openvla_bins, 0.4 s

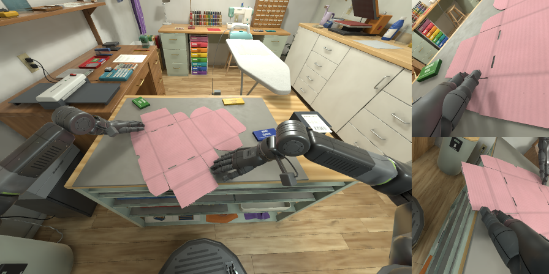R 129 140 494, 11 68 72, -98 -6 20, 29, tips 55 104 74, 27 143 97, 5 154 101, -18 145 97, -39 120 89. L -338 22 600, -5 69 72, -33 67 -67, 29, tips 55 -104 75, 27 -142 97, 4 -154 101, -18 -145 97, -40 -121 88. Base. Head -9 39. Camera 468, 2 -67 -74

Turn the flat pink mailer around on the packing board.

148 113 143 127 140 141 76 128 128 128 128 128 128 128 127 129 128 128 128 128 128 128 103 159 94 118 145 152 74 128 128 128 128 126 127 128 129 129 128 128 128 128 130 130 128 128 128 128 128
